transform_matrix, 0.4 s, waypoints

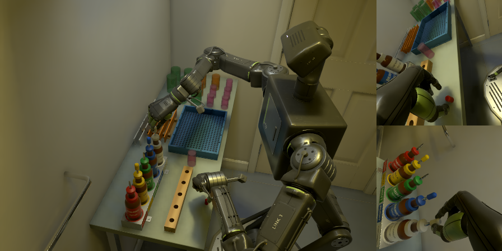R 498 -137 229, 33 -15 -93, 76 63 17, 2, tips 15 35 124, 16 59 126, 7 45 64, -10 41 58, -22 41 52. L 300 52 55, 0 1 -100, -20 98 1, 20, tips 15 -22 124, 15 -72 126, 6 -44 74, -10 -40 66, -21 -39 60. Base. Camera 410 800 1021, -3 -77 -64, -100 2 2
right matrix: -0.564 0.759 0.326 0.498 0.763 0.630 -0.146 -0.137 -0.316 0.166 -0.934 0.229; gripper: 0.002; thumb: 0.015 0.035 0.124; index: 0.016 0.059 0.126; middle: 0.007 0.045 0.064; ring: -0.010 0.041 0.058; little: -0.022 0.041 0.052
left matrix: -0.979 -0.205 -0.003 0.300 -0.205 0.979 0.006 0.052 0.002 0.006 -1.000 0.055; gripper: 0.020; thumb: 0.015 -0.022 0.124; index: 0.015 -0.072 0.126; middle: 0.006 -0.044 0.074; ring: -0.010 -0.040 0.066; little: -0.021 -0.039 0.060
base: 0.000 0.000 0.000

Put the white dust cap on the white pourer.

right matrix: -0.564 0.759 0.325 0.498 0.763 0.630 -0.147 -0.138 -0.316 0.165 -0.934 0.230; gripper: 0.006; thumb: 0.015 0.031 0.124; index: 0.015 0.063 0.126; middle: 0.006 0.045 0.064; ring: -0.010 0.041 0.057; little: -0.021 0.040 0.053
left matrix: -0.979 -0.205 0.004 0.299 -0.205 0.979 -0.003 0.050 -0.004 -0.004 -1.000 0.033; gripper: 0.009; thumb: 0.015 -0.030 0.125; index: 0.015 -0.063 0.126; middle: 0.006 -0.044 0.073
